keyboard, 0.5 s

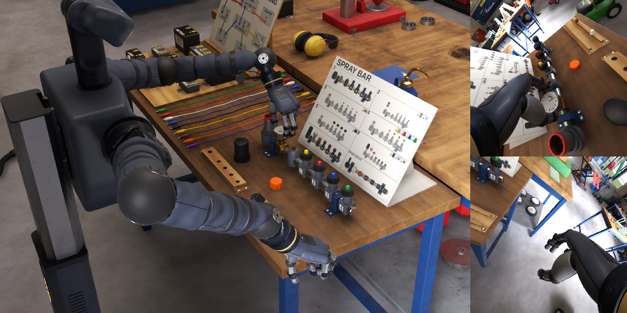R 112 1003 1042, 0 100 1, 96 -1 28, 48, tips 15 15 125, 24 78 125, 6 78 126, -10 40 66, -21 39 59. L 91 1027 1698, 0 100 0, -54 0 84, 43, tips 15 -18 125, 23 -77 125, 6 -77 125, -10 -42 57, -22 -41 51. Base. Camera 1985, -3 55 84, 100 5 0

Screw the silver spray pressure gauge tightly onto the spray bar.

R> x1 L> r1 e32 x13 thumb -1 18 3 index 1 -9 1 middle 0 -9 2
